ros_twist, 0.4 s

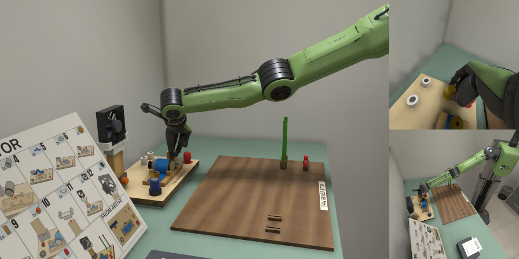R 348 -734 51, 10 -20 -97, -88 -47 1, 10, tips 9 35 122, 25 62 126, 6 57 124, -10 43 56. Base. Camera 998 148 428, -62 -74 -27, -76 65 -3

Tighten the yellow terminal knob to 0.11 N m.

twist: {linear: {x: 0.003, y: -0.007, z: -0.001}, angular: {x: 0.14, y: 0.10, z: 0.27}}
gripper: {position: 0.024}
thumb: {thumb_x: -0.003, thumb_y: -0.039, thumb_z: 0.007}
index: {index_x: 0.002, index_y: 0.030, index_z: 0.005}
middle: {middle_x: 0.001, middle_y: 0.029, middle_z: 0.005}
ring: {ring_x: 0.000, ring_y: -0.003, ring_z: 0.005}
cmd_vel: {linear: {x: 0.000, y: 0.000}, angular: {z: 0.000}}
